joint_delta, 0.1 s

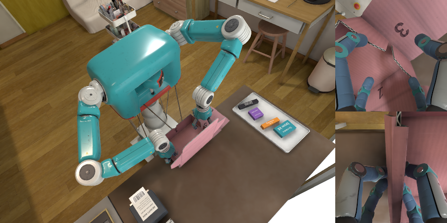R joints 64 51 -68 120 75 -82 38, 377 -152 786, 0 11 -99, 74 67 8, 10, tips 0 -12 119, 11 0 119, 0 11 119, -14 0 119. L joints 112 37 -107 110 105 -57 -6, 388 77 848, 0 0 -100, 4 100 0, 86, tips 0 50 123, 50 0 123, 0 -49 123, -50 0 123. Torso joints 362. Base. Camera 741 -309 1739, -49 28 -82, 66 74 -14

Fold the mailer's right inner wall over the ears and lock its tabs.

R498499500495504502495490t500522483i469500471m500467469r533500471 L497491486500492517506501t500500500i500500500m500500500r500500500 B500500500
